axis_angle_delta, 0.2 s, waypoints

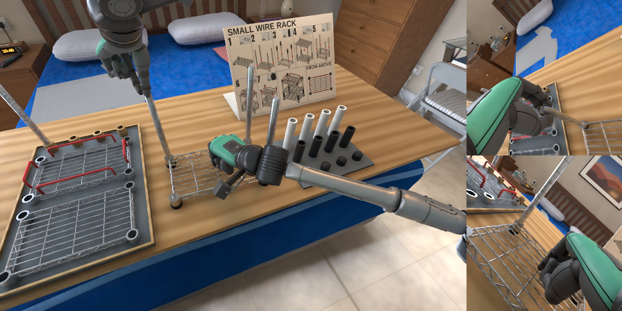R 524 99 233, 28 28 -92, 64 66 40, 0, tips 21 44 80, 17 51 125, 6 44 74, -10 40 66, -22 38 60. L 541 241 444, -1 0 -100, -76 -65 0, 6, tips 16 -38 124, 24 -62 126, 7 -55 124, -10 -40 59, -21 -40 54. Base. Head 6 39. Camera 142 8 683, 68 8 -73, 10 -100 -1

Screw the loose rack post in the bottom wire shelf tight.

right position: -0.1 -0.3 -1.7; rotation: -0.72 0.68 -0.14 1.7; thumb: 0.0 0.0 0.0; index: 0.0 -0.3 -0.2; middle: 0.0 0.0 0.0; ring: 0.0 0.0 0.0; little: 0.0 0.0 0.0
left position: 0.2 0.0 -0.1; rotation: -0.02 0.00 -1.00 27.0; gripper: 0.0; thumb: 0.1 -1.2 -0.4; index: -0.2 0.8 -0.2; middle: 0.0 0.4 -0.2; ring: 0.0 -0.1 -0.2; little: 0.0 0.0 -0.1
base: 0.0 0.0 0.0
